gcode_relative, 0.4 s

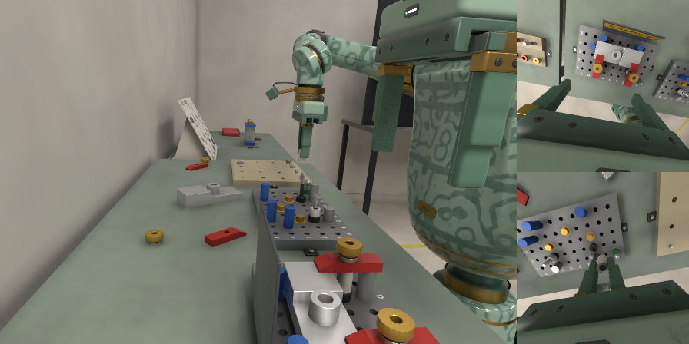R 389 -155 124, 0 -1 -100, 0 -100 1, 19. L 420 343 224, -1 -1 -100, 0 -100 1, 110. Base. Camera 582 597 269, -11 -96 -25, -99 10 6

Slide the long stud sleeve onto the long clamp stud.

T1 G91 G1 X0.0 Y19.5 Z-13.2 A0.0 B0.0 C0.0 S0.1
